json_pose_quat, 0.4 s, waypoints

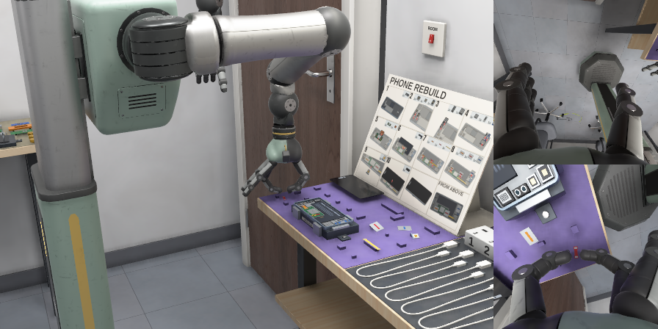R 426 -3 19, -7 -10 -99, -94 33 3, 11, tips 0 -15 129, 23 102 129, 0 14 130, -23 103 129. L 379 349 254, 0 0 -100, 0 -100 0, 126, tips 0 76 145, 23 -74 147, 0 -74 147, -23 -74 147. Base. Camera -225 -1324 632, 36 87 -34, 92 -40 -4
{"right": {"position": [0.426, -0.003, 0.019], "rotation": [0.056, 0.579, -0.813, 0.023], "gripper": 0.011, "thumb": [0.000, -0.015, 0.129], "index": [0.023, 0.102, 0.129], "middle": [0.000, 0.014, 0.130], "ring": [-0.023, 0.103, 0.129]}, "left": {"position": [0.379, 0.349, 0.254], "rotation": [0.000, 1.000, 0.000, -0.001], "gripper": 0.126, "thumb": [0.000, 0.076, 0.145], "index": [0.023, -0.074, 0.147], "middle": [0.000, -0.074, 0.147], "ring": [-0.023, -0.074, 0.147]}, "base": [0.000, 0.000, 0.000]}

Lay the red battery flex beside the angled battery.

{"right": {"position": [0.426, -0.003, -0.001], "rotation": [0.060, 0.575, -0.815, 0.025]}, "left": {"rotation": [-0.001, 1.000, 0.001, -0.001]}}
